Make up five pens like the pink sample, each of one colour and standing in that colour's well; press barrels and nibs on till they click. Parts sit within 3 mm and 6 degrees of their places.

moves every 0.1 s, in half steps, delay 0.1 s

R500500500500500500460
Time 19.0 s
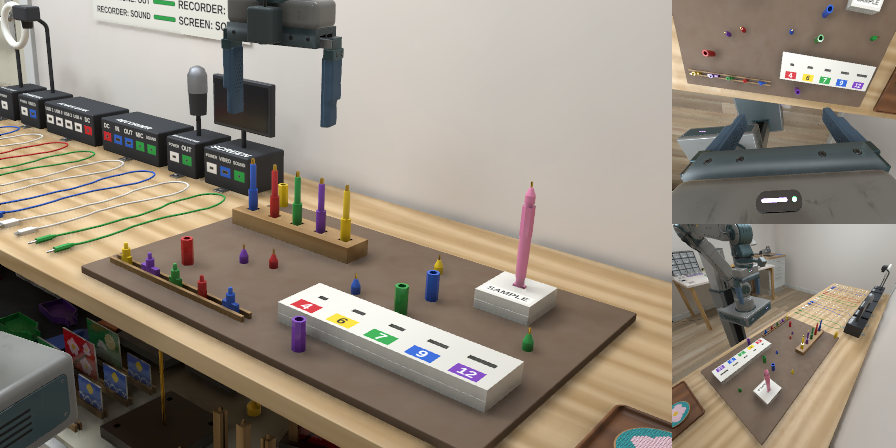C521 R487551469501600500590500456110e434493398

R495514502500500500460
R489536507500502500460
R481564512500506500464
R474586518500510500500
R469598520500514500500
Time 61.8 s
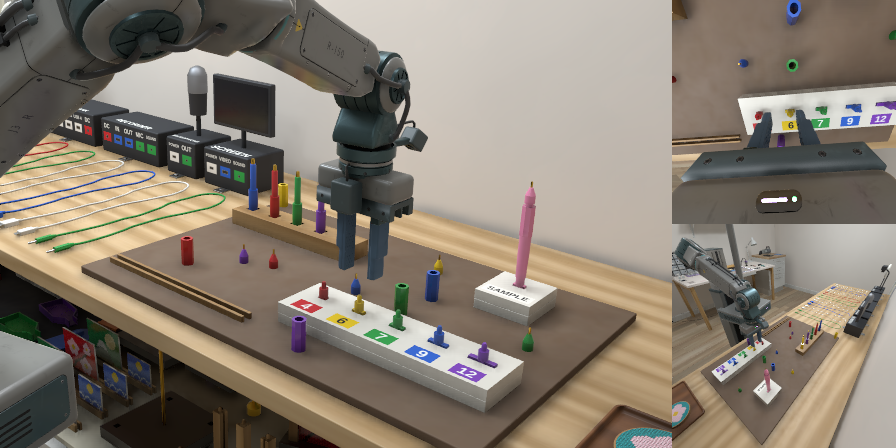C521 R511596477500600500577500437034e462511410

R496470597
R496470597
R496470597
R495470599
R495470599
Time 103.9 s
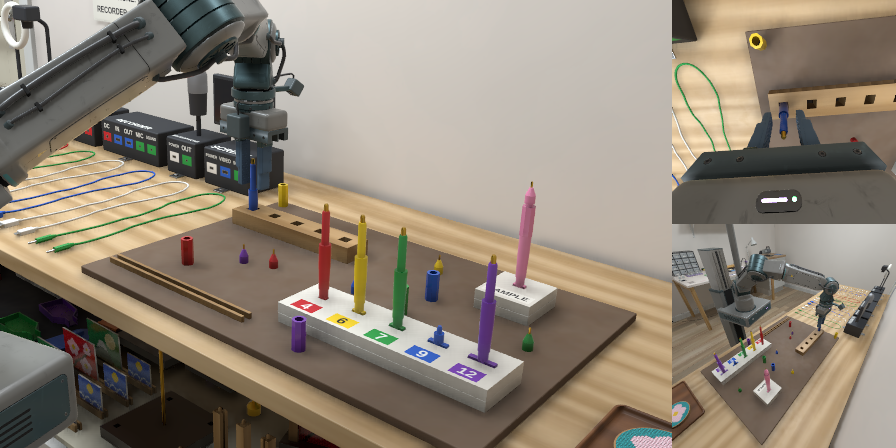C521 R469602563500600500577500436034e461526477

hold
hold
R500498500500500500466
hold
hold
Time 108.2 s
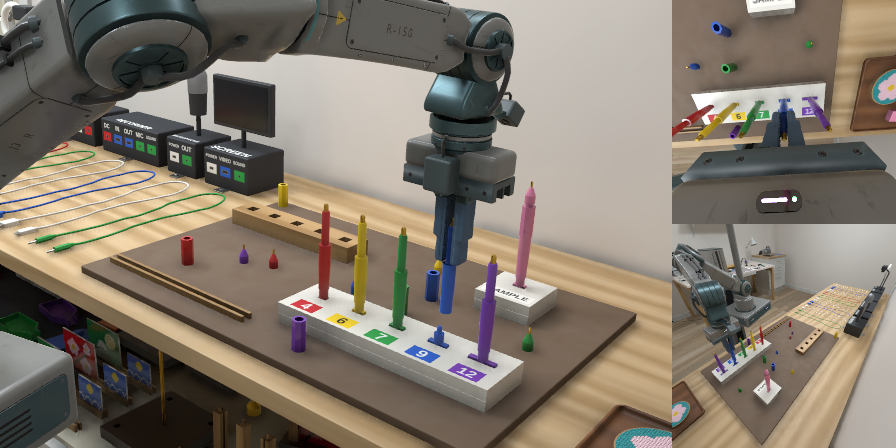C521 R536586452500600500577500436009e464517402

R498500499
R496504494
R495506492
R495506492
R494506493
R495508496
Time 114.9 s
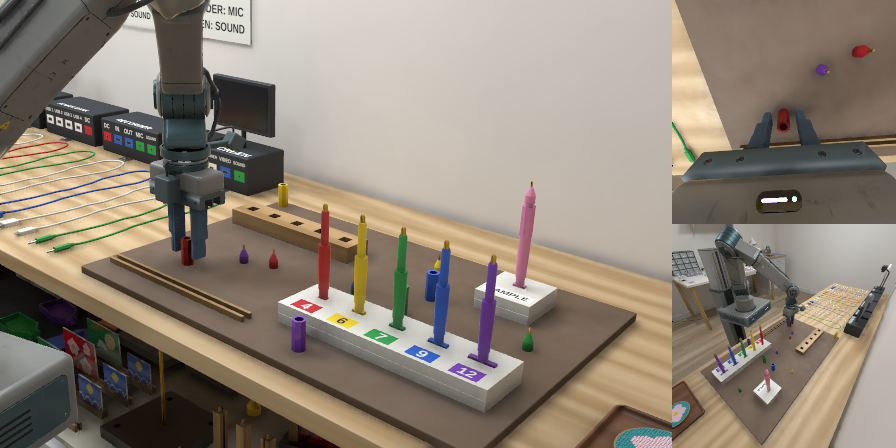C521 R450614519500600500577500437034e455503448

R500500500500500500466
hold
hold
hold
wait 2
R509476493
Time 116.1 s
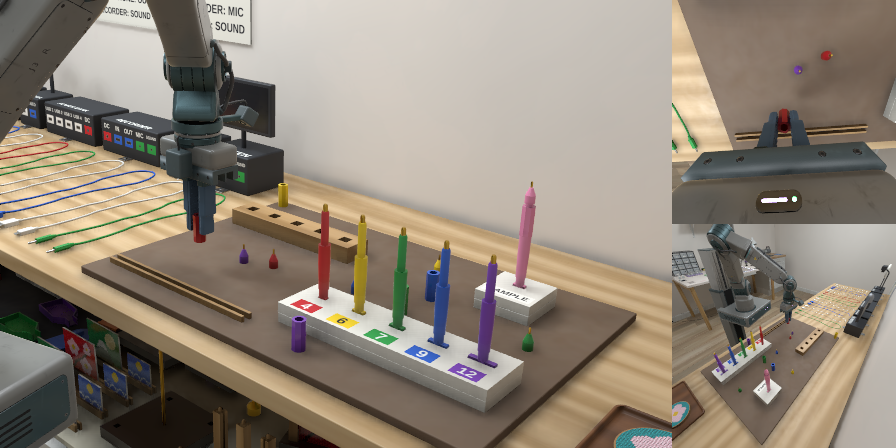C521 R458599512500600500577500437016e450496434

R572438444
R572438444
R574440445
R574440445
R574440445
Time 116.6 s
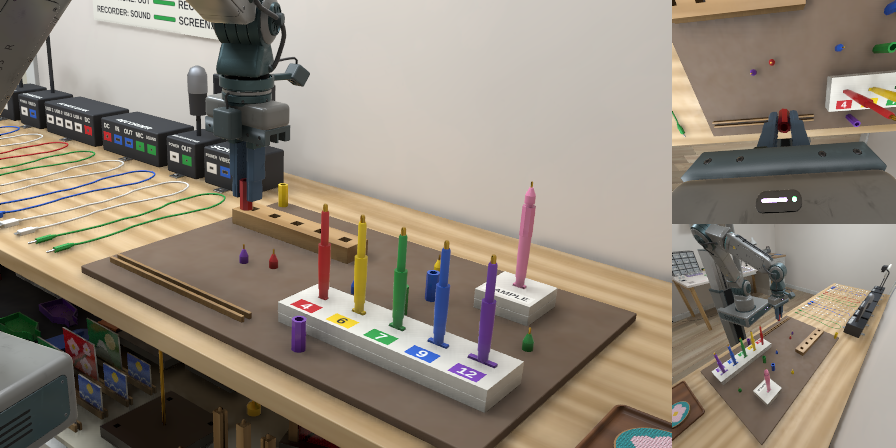C521 R478583498500600500577500437016e446494419

R574442445
R577456443
R577474443
R563492453
R542504467500500500500
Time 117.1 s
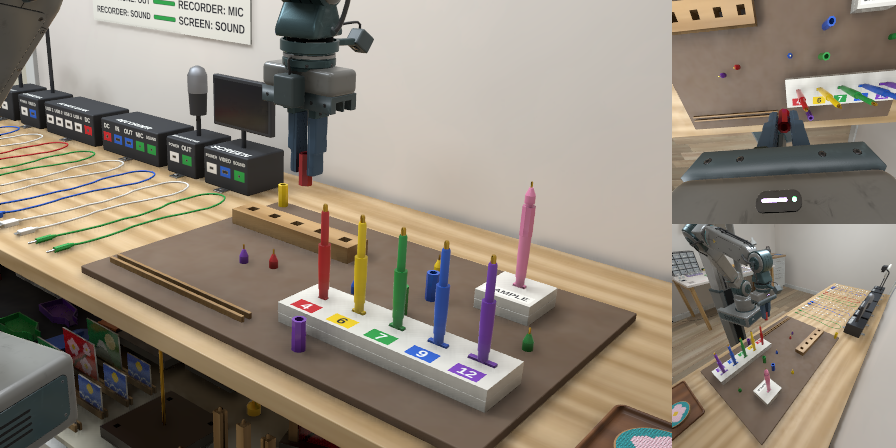C521 R498571483500600500577500436016e448497411

R522508482
hold
hold
hold
hold
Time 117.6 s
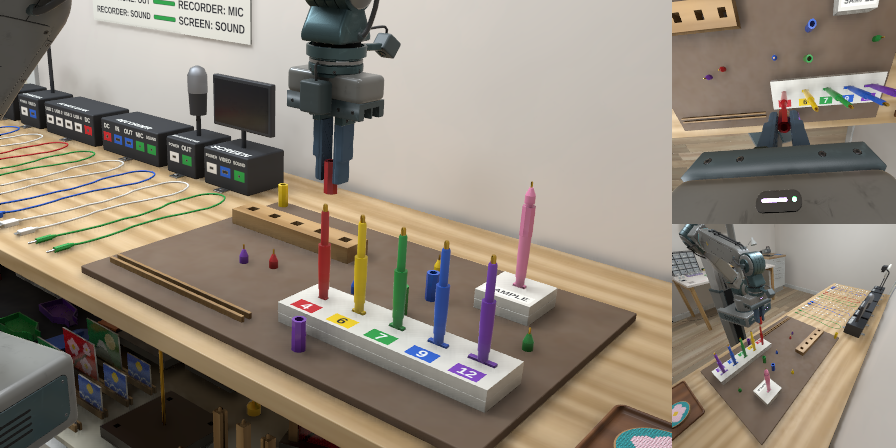C521 R502572480500600500577500436016e449498410

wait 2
R499500497
R497502497
R496506494
R494506493
R495506496
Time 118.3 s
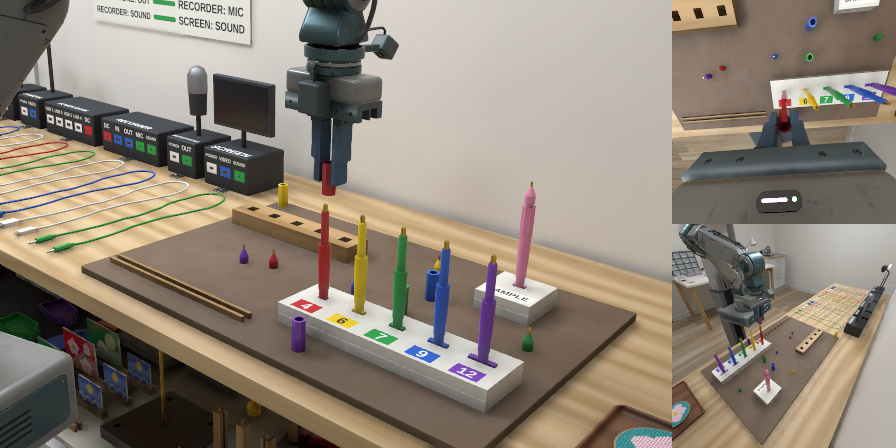C521 R501573479500600500577500436016e448498409

R496508499
R498510499
R501510498
R501510498
R500512500
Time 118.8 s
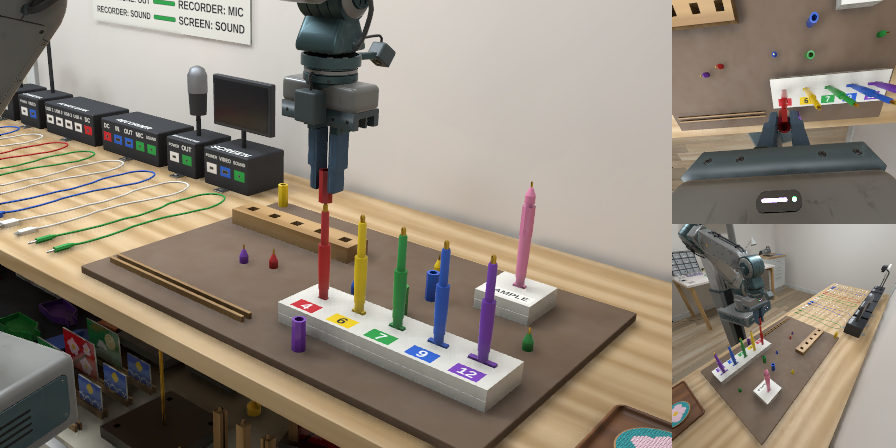C521 R501575478500600500577500436016e449498409

R499512502
R500512500
R500512500
R500512500
hold
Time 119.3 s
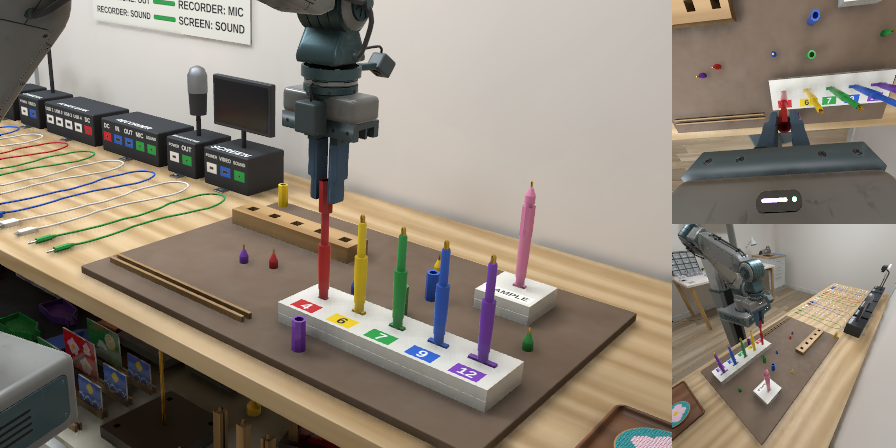C521 R501579478500600500577500436016e450499409

hold
hold
R500516500
R500532500
R500540500
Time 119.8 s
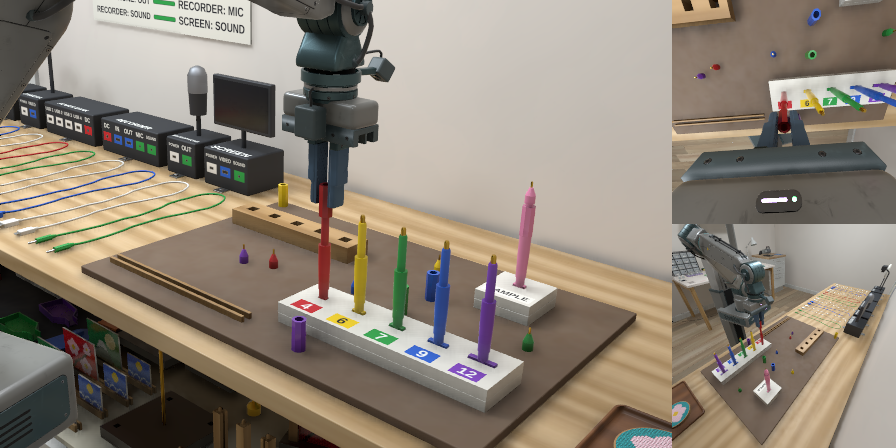C521 R501581478500600500577500436016e451500409

R500540500
R500528500
R500516500
hold
hold
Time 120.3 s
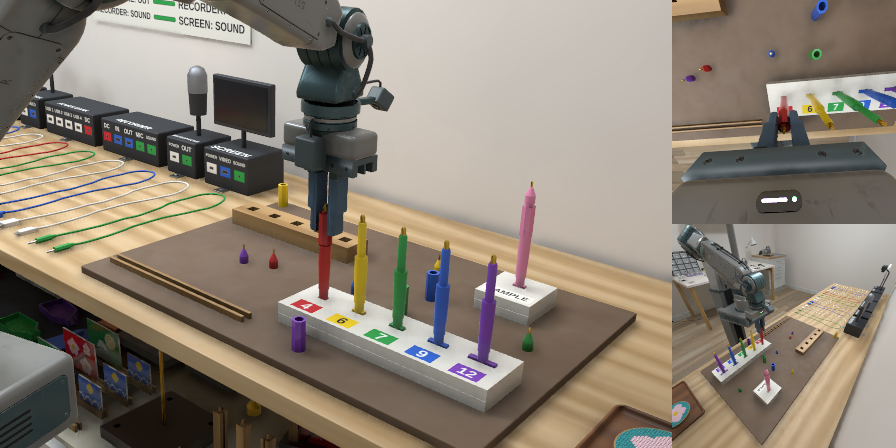C521 R501589478500600500577500436016e453502409

hold
R500500500500500500518
hold
hold
hold
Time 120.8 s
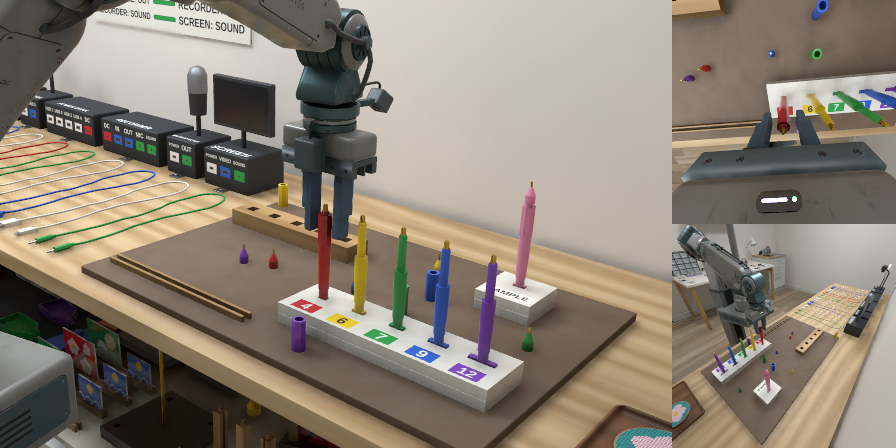C521 R501589478500600500577500436034e453502409

R500486500
R500460500
R498432506
R496412516
R491428541
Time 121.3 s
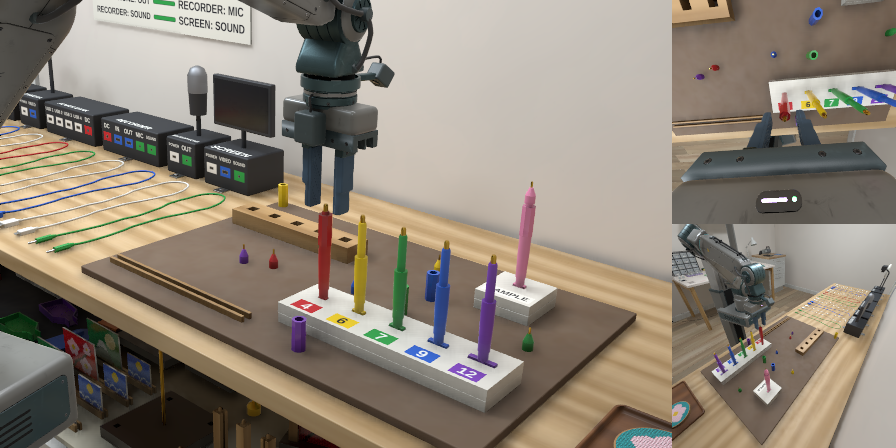C521 R500576480500600500577500436034e449499410

R484472577
R481512602503500499500
R481532608503500497500
R480536606504500495500
R479536607504500495500
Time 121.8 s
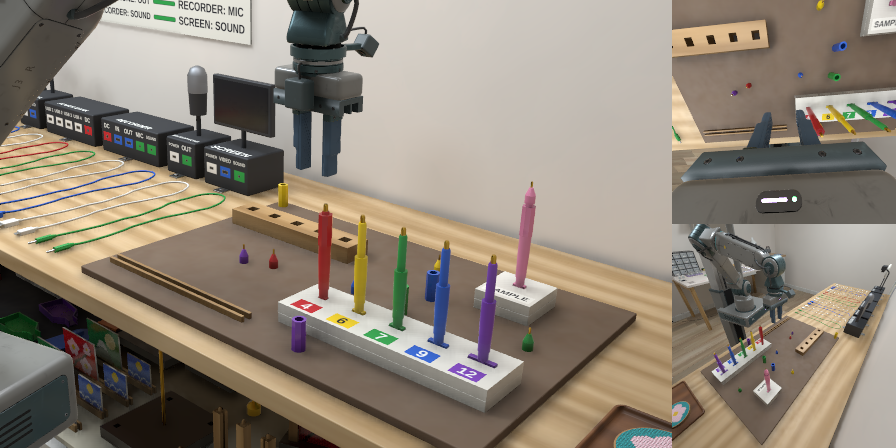C521 R495577504502600502577500436034e456501425

R479536607506500496500
R481534606506500496500
R482534604506500496500
R481536606506500496500
R480536606507500494500
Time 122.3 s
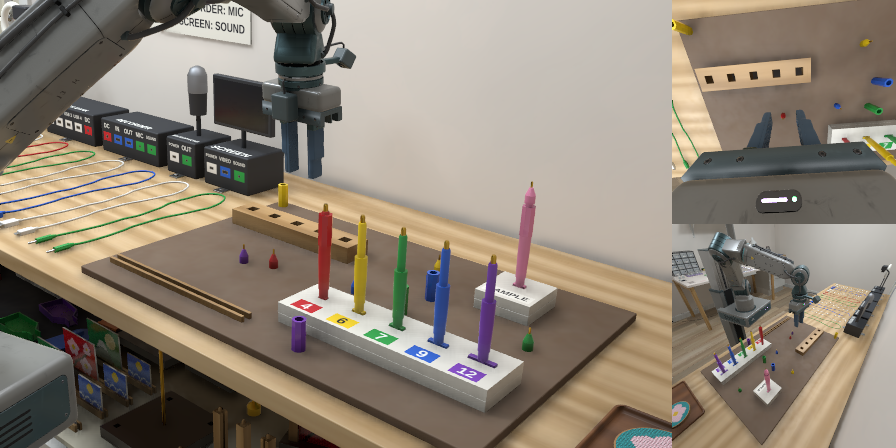C521 R490587532505600506577500436034e462510446

R480536606507500494500
R479534607506500496500
R481534606506500496500e495540588
R481536606506498496500e488542589
R480534606506498496500e485550591
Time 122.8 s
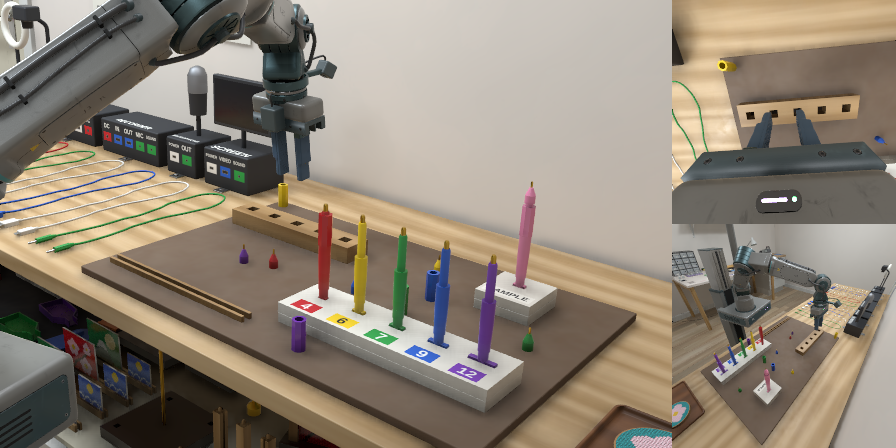C521 R485596561509599511577500437034e462521469

R480534606e488568588
R480534604503500497500e485574586
R484530588e477566577
R486522565
R492512538
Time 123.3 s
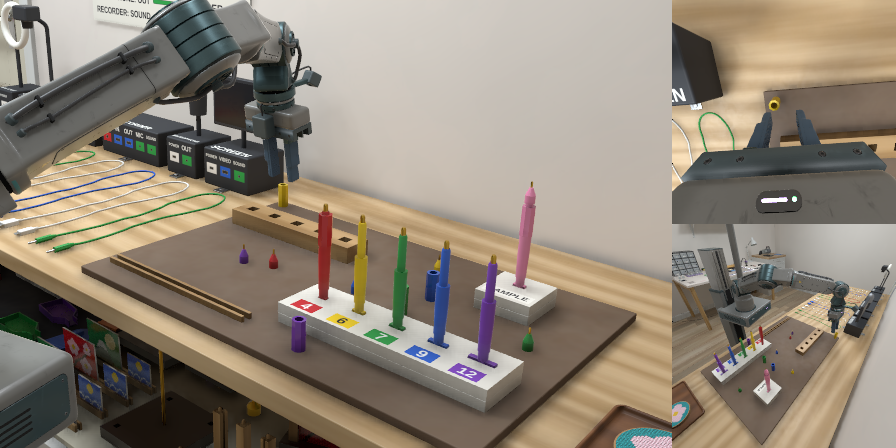C521 R480604585510599513577500437034e457538491

R498504516
hold
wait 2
R500500500
R500502500
R502510501
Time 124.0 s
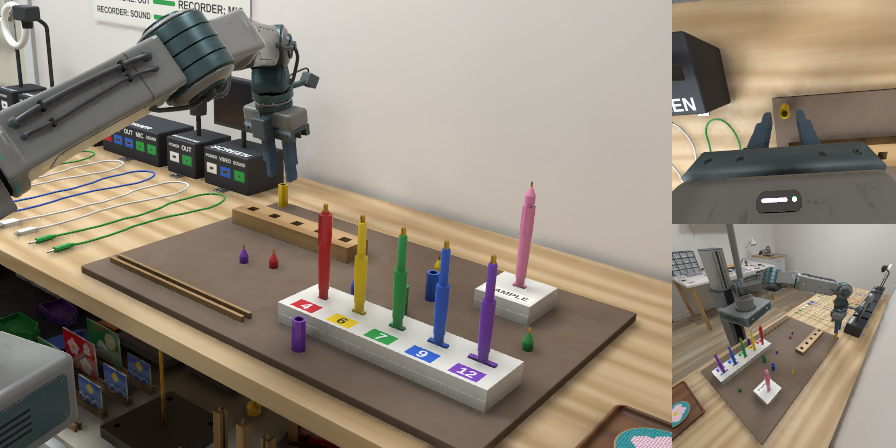C521 R479605587511599513577500437034e456539493

R504520501
R504528501
R502530501
R500528500
R500524500
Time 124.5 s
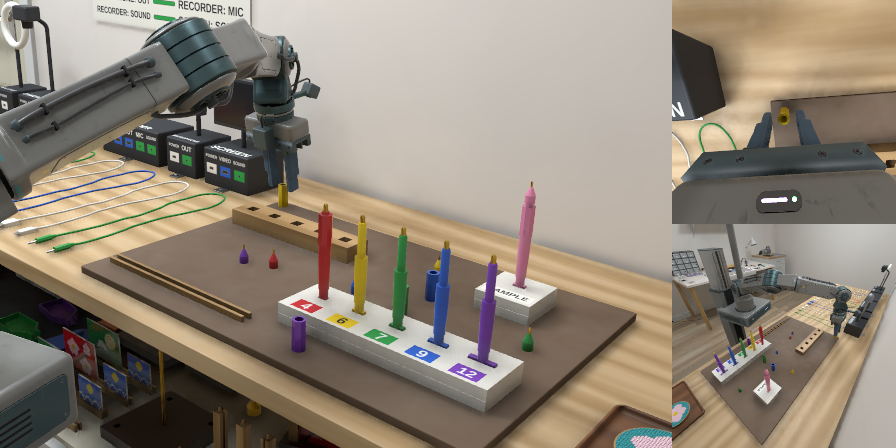C521 R480611587511599513577500437034e457542494

R500514500
R500506500
R500502500
R500502500500500500466
hold
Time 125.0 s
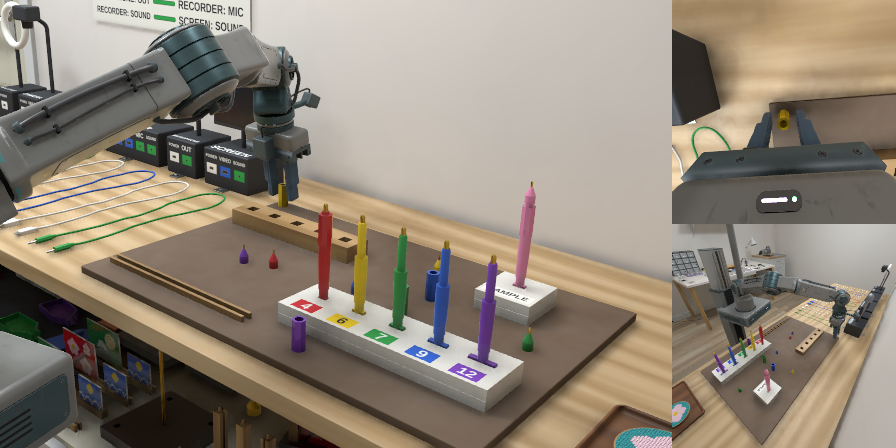C521 R480614587511599513577500437034e457543494

hold
hold
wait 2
R502478490
R504456478
R512436457
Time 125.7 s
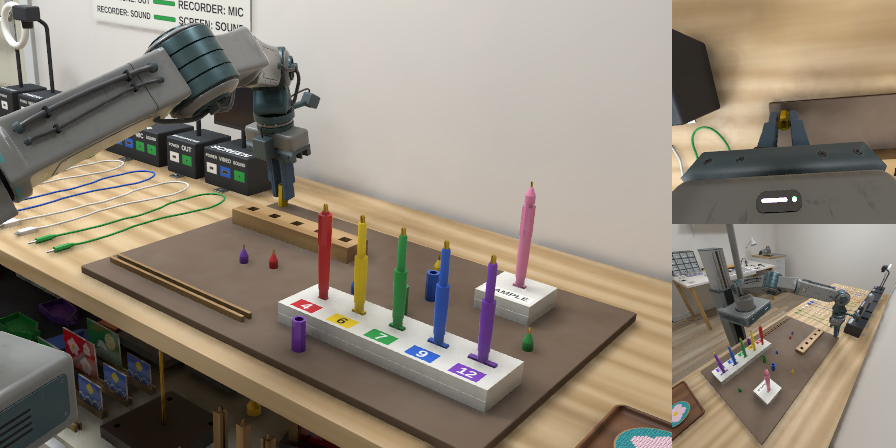C521 R480611586511599513577500437016e458540491

R517434438
R524444419
R524458407
R526468403
R527468401
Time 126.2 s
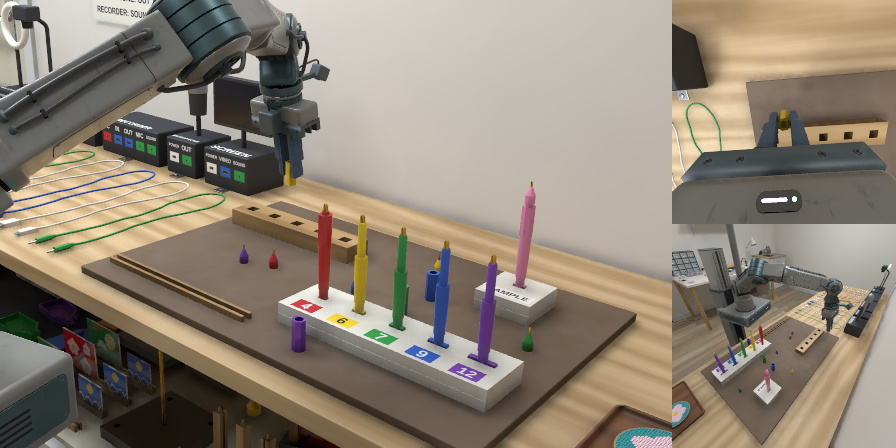C521 R486597567511598514577500437016e464525470

R528468404
R526468403
R526468403
R526468403
R528470404
